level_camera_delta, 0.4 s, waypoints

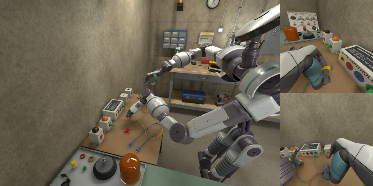R 79 584 1200, -29 77 -57, -89 0 46, 11, tips 24 36 133, 26 81 135, 9 54 92. L -104 757 967, -48 85 22, 41 0 91, 2, tips 25 -42 133, 27 -72 136, 9 -56 78. Base. Camera 803, 0 49 87, 100 1 0

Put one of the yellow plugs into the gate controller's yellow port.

R500501500500500500499t500500500m500500500 L456505490500474499498t502483491i504518490m500500500 B500500500
